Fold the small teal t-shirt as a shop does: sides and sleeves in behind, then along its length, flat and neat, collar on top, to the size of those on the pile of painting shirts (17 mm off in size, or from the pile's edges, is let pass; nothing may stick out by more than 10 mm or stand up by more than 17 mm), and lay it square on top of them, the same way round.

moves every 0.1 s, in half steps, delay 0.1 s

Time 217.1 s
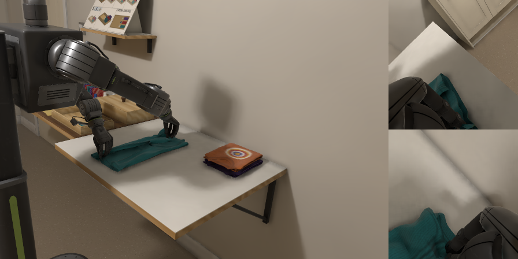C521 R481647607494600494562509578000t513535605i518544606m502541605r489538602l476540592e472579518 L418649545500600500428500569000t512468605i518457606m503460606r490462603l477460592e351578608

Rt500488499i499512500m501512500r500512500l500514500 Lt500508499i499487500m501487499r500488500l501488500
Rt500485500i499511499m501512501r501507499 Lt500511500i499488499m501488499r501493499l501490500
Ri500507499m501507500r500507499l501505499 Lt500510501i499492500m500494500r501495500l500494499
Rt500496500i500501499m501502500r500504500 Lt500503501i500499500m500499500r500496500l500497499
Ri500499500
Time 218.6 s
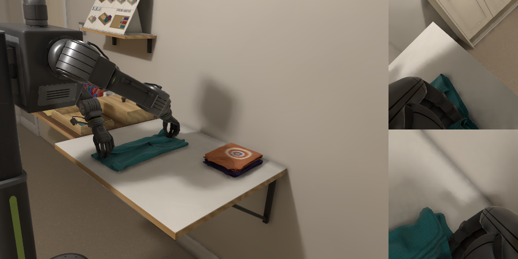C521 R481647607494600494562509578006t513534602i518551604m504552605r489550602l477552591e472579518 L418648545500600500428500569011t513471604i517447605m503447605r490451602l477449592e351578608

hold
R499496497t500492501i500502500m499502500r500506500l500506500
Ri500502501 L499498497
Rm500502500r500505500
hold
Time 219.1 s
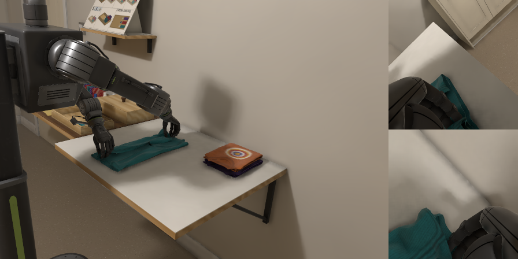C521 R482647607494600494562509578017t513525604i518554605m503554605r489554602l477556591e472579518 L418648545500600500428500569012t513472604i517446605m503447605r490451602l477449592e351578608

hold
R504492501 L502492494
R508484507 L508484490
R513474511 L511472489
R514466509 L512464492
R512460502 L510458497
